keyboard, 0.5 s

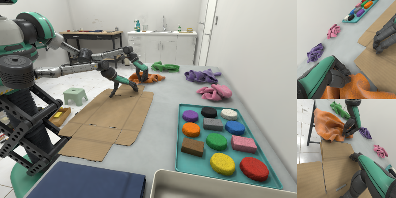R -150 406 822, 4 100 -1, 84 -2 54, 96, tips 15 -32 111, 21 124 112, 4 124 113, -13 125 109, -29 119 90. L -48 387 994, -1 100 0, -91 -1 40, 0, tips 14 -37 125, 22 -49 125, 4 -52 126, -13 -47 122, -28 -49 109. Base. Camera 1228, 0 47 88, 100 0 0

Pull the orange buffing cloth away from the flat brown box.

R> middle -1 1 0 L> d15
